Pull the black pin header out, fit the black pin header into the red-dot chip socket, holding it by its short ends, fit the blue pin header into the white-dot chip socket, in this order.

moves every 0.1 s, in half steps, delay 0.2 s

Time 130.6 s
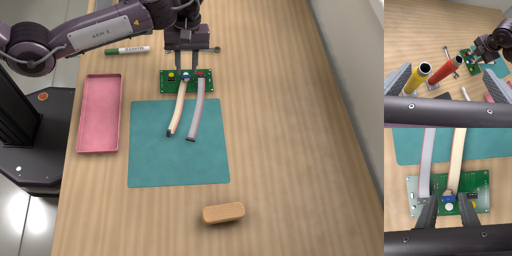C561 R499659385502596473400500493031e415622366 L478608465561556444460461417110e381608534

R497442500
R497462500
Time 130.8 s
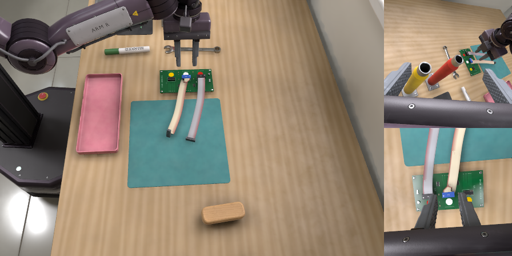C561 R499651386502596473400500493031e417620367 L478608465561556444460461417110e381608534

R499478499
hold
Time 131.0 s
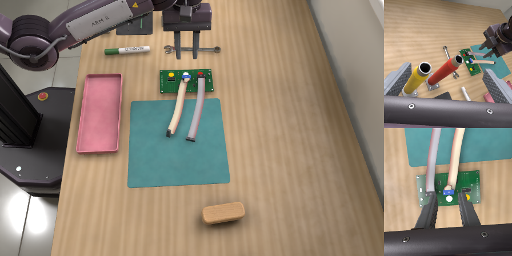C561 R499646386502596473400500493031e418619367 L478608465561556444460461417110e381608534

hold
hold
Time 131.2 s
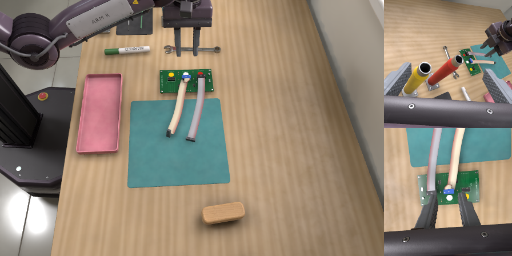C561 R499645386502596473400500493031e418619367 L478608465561556444460461417110e381608534

hold
hold
